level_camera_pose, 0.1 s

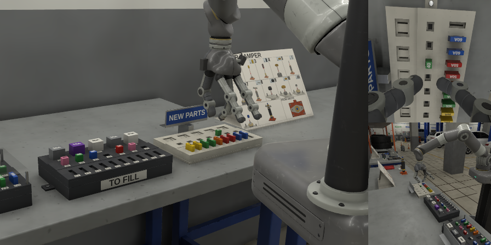R 108 356 1295, 1 100 -2, 62 -3 -78, 19, tips 0 -22 176, 30 124 158, 0 20 178, -30 124 157. Camera 1317, 1 29 96, 100 -4 0
R527589574501600498562497422019t500500500i500500500m500500500r500500500

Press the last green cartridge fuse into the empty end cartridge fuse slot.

R529594575501600499562498422020
